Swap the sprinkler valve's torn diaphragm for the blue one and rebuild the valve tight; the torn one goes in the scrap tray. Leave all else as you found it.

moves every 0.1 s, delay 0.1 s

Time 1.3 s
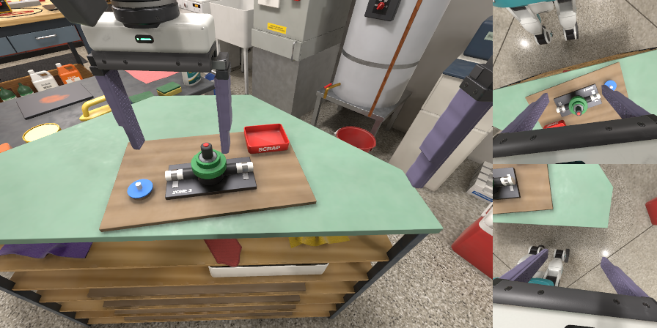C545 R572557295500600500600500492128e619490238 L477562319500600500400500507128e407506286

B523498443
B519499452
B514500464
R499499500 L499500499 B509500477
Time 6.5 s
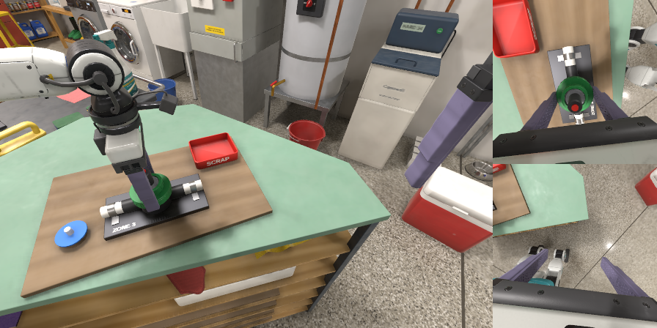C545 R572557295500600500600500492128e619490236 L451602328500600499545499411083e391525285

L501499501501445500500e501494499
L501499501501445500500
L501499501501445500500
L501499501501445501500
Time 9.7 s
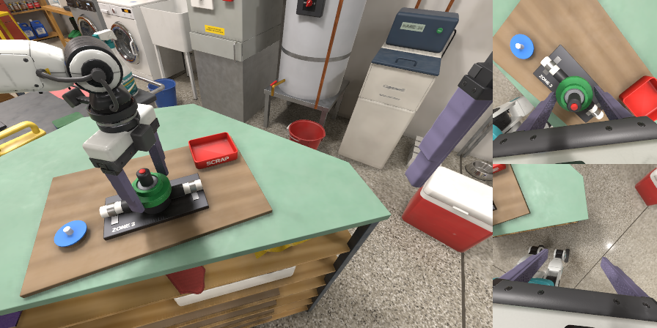C545 R572557295500600500600500492128e619490236 L451601328500600500533500594093e392521284

L500500499501555500500
L500500500500555500500
L500500501500555500500
L500500500500555500500e499503500
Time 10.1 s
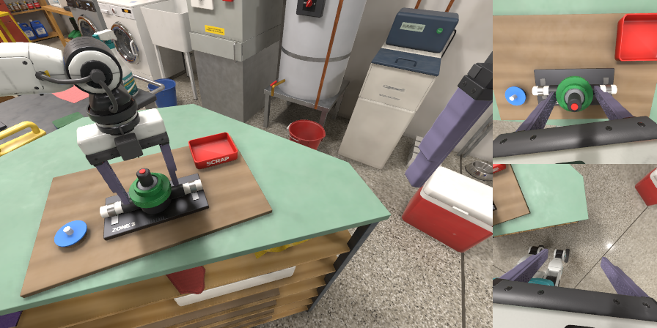C545 R572557295500600500600500492128e619490236 L451601328500600500592500539093e391523284

L500500500500555500500
L500500500500555500500
L500500500500555500500e500501500
L500500500500555500500
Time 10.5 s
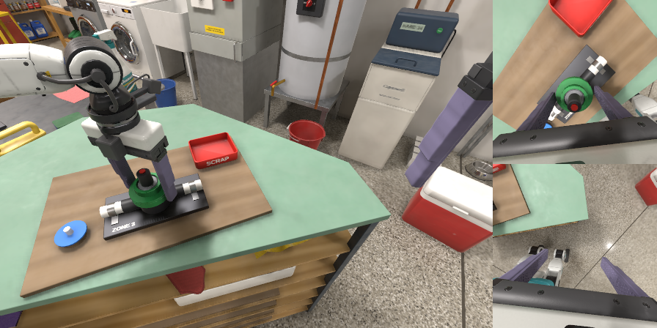C545 R572557295500600500600500492128e619490236 L451601328500600500591500458093e391524284

L500500500500555500500
L500501500500555500500
L500500500500555500500e499502500
L500500500500554500500
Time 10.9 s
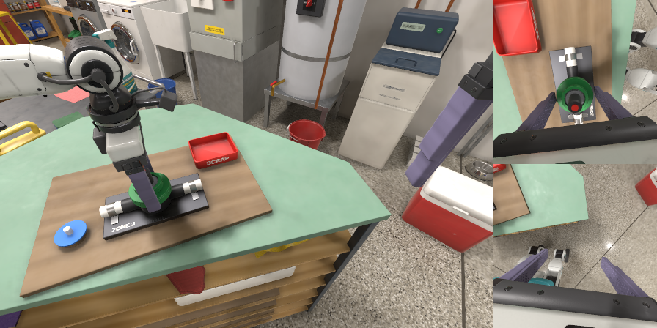C545 R572557295500600500600500492128e619490236 L451601328500600500529500404093e390526285

L500500500500554500500
L500501500500555500500e500501500
L500500500500555500500
L500500500500555500500
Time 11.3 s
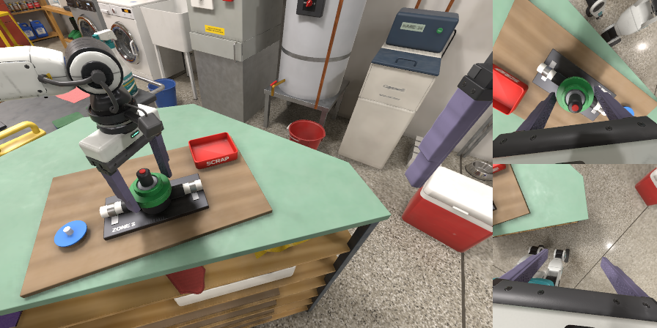C545 R572557295500600500600500492128e619490236 L451601328500600500449500414093e390527285

L500500500500555500500
L499501500500555500500
L500500500500555500500e500500500
L500500500500555500500
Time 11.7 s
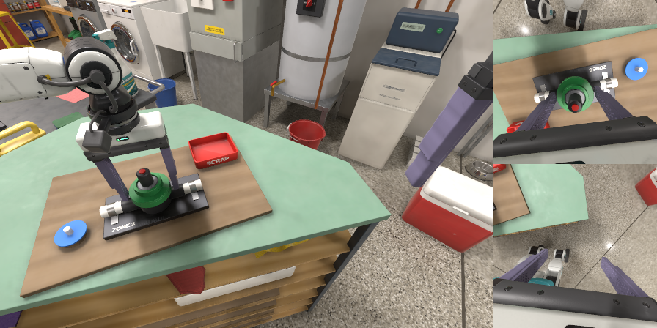C545 R572557295500600500600500492128e619490236 L451601328500600500402500480093e390529285

L500500500500555500500
L500501500500549500473
L500500500500529500500
L500499500500510501500
